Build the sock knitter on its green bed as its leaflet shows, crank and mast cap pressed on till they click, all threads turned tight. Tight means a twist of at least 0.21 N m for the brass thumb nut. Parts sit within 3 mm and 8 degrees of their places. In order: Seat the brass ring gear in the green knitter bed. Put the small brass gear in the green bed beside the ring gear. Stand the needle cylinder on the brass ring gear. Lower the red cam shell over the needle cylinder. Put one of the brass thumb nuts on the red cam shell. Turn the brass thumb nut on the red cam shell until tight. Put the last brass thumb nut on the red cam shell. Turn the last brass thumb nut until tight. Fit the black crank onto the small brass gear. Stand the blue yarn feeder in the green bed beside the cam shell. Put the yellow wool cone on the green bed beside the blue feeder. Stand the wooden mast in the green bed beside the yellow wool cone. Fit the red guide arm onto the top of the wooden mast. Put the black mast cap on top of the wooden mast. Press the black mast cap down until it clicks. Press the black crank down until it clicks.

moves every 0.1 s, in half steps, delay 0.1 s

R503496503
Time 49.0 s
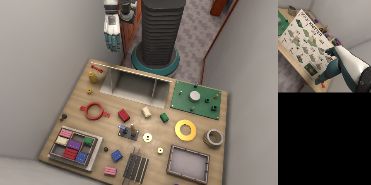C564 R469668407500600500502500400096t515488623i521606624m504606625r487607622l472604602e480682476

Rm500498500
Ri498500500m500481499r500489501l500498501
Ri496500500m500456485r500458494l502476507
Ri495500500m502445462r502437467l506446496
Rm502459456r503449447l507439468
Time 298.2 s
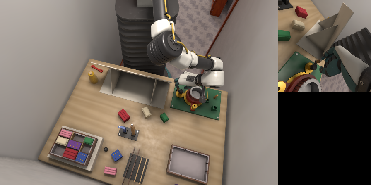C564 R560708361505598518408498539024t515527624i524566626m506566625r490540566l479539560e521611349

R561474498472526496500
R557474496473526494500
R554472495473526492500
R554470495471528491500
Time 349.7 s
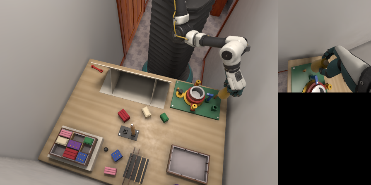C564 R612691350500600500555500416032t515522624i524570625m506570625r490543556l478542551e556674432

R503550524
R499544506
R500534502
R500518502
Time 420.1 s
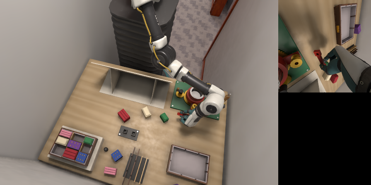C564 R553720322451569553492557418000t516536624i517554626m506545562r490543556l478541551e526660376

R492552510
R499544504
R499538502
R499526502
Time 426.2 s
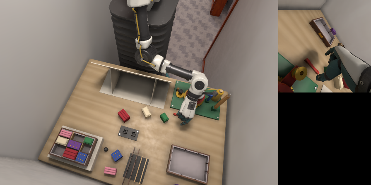C564 R556722322476597504485500401052t515501624i515593626m506544574r490541566l479540559e506675392

Rt500511484i501488483
Rt500509486i501490486
Rt501510491i501491493
Rt500502499i500498500r500500499
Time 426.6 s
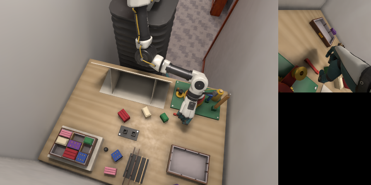C564 R556722322476597504485500401030t516515609i516578609m506544574r490541566l479540559e506675392

Rt500501499i500499500r500499500
Rt500502499i501497499
Rt501509497i502490496m500500498r500500498l500500498
Rt500503500i500498500m500500501r500501500l500499501
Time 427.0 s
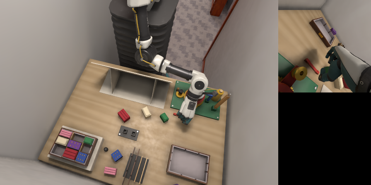C564 R556722322476597504485500401023t516520606i517572607m506544574r490540566l479540559e506675392

Rt500504499i500496499m500500499r500500499l500499500
Rt500498501i499504502m500500501r500500501l500500501
R499502502501504498500
R501510504499508496500r500500501
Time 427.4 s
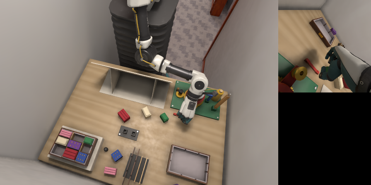C564 R556722322476597504485500401018t517524606i517570607m506544574r490540565l478539559e506675392

R500520506497516491500i500501500
R499530510496522488500
R499534510496522486500
R499532508496520488500
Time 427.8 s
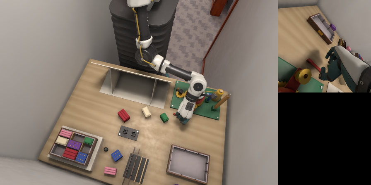C564 R556727323483598505473500404020t517522606i517572608m506544574r490540566l478539559e506676393

R500532506497516491500
R500534506
R499534502
R498532499
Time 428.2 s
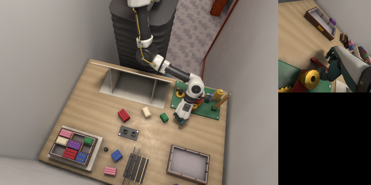C564 R556735324489599505465500407020t517522606i517572607m506544574r490540566l478539559e507676395

R497520495
R497506491
R494498487
R494496487
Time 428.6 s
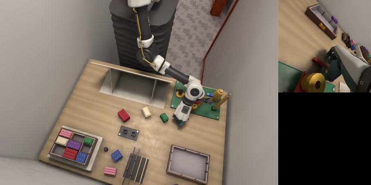C564 R556739322489599505465500406020t516522606i517572607m506544574r490540566l478539559e508676395

R497486491
R499480496
R500474500
R500474506
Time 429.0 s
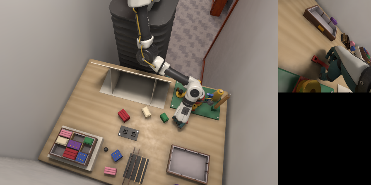C564 R555736320489599504465500406020t517522606i517572607m506544574r490540566l478539559e508675393

R500478506
R501488504
hold
hold
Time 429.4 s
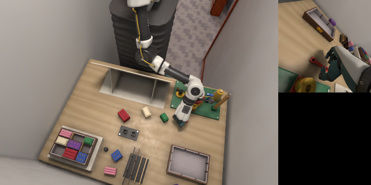C564 R555733321489599504465500406020t517522606i517572607m506544574r490540566l478539559e507676393

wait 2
R504508506
R509520510500498500500t500502500i500499500
R508526509t500504499i500496499m500500499r500500499
R504524506t500503500i500497500m500500501r499500500
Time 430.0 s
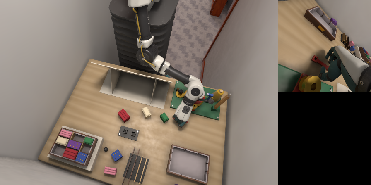C564 R556737322489599505465500406019t517523606i517571607m506544574r490540566l478539559e508676394

R501518503t501505499i501495499m500500499r500500499l501500499
R501514503t501500501i500500501m500500501r500500501l501500500
R499506502t501503499i501495499m500500499r500500499l500500499
Rt500498501i500502501m500500501r500500501l500500501
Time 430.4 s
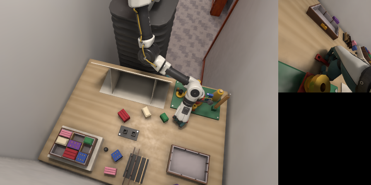C564 R556741322488599504465500406013t517527606i517567607m506543574r490540566l479539559e510676395

hold
Ri499504502
Rt500504500i500497501
hold
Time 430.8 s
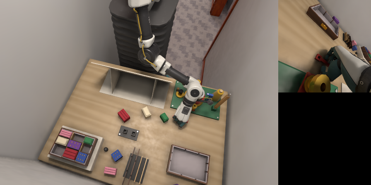C564 R557740322489599504466500406014t517526606i518567607m506543575r490540566l479539560e510676395

Ri500496501
Rt500503500i500496501
Ri500496501
Rt500502500i500496501
